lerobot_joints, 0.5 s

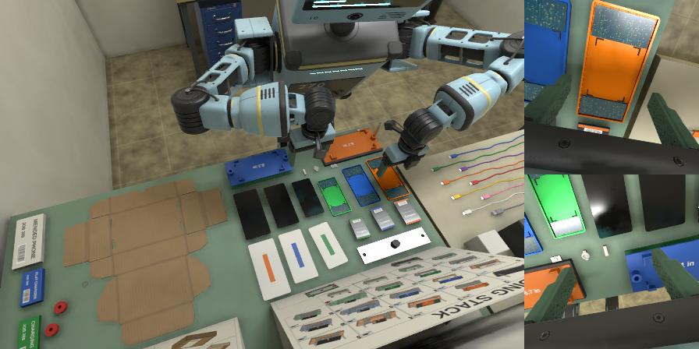R joints 132 38 -85 119 -76 96 -107, 417 -138 137, 0 0 -100, 15 -99 0, 88. L joints 147 34 -119 115 -75 70 83, 450 147 57, 0 1 -100, -16 99 1, 88. Torso joints 365. Base. Camera 901 -342 867, -52 7 -85, 14 99 0
{"right_j1.pos": 132.1, "right_j2.pos": 38.3, "right_j3.pos": -85.3, "right_j4.pos": 119.0, "right_j5.pos": -76.0, "right_j6.pos": 96.0, "right_j7.pos": -106.9, "right_grip.pos": 80, "left_j1.pos": 147.0, "left_j2.pos": 33.7, "left_j3.pos": -118.6, "left_j4.pos": 115.5, "left_j5.pos": -74.7, "left_j6.pos": 70.0, "left_j7.pos": 82.6, "left_grip.pos": 80, "t1.pos": 364.7, "forward.pos": 0.0, "left.pos": 0.0, "turn_left.pos": 0.0}

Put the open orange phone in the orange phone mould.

{"right_j1.pos": 132.1, "right_j2.pos": 38.4, "right_j3.pos": -85.2, "right_j4.pos": 119.0, "right_j5.pos": -75.9, "right_j6.pos": 96.0, "right_j7.pos": -106.9, "right_grip.pos": 80, "left_j1.pos": 142.5, "left_j2.pos": 33.1, "left_j3.pos": -120.8, "left_j4.pos": 116.1, "left_j5.pos": -80.1, "left_j6.pos": 66.1, "left_j7.pos": 84.4, "left_grip.pos": 80, "t1.pos": 364.7, "forward.pos": -0.2, "left.pos": -0.2, "turn_left.pos": 0.0}
